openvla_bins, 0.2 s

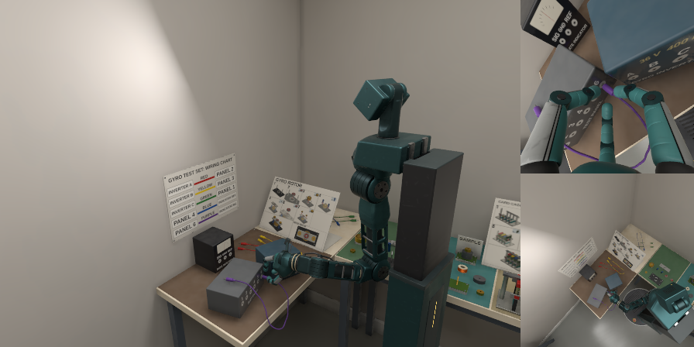R 40 395 1286, -48 52 71, 70 71 -4, 24, tips 0 -20 152, 18 10 152, -18 10 152. Base. Camera 867, -4 -95 -31

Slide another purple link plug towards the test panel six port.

131 133 129 144 114 123 20 128 134 125 120 124 124 136 124 124 128 128 128
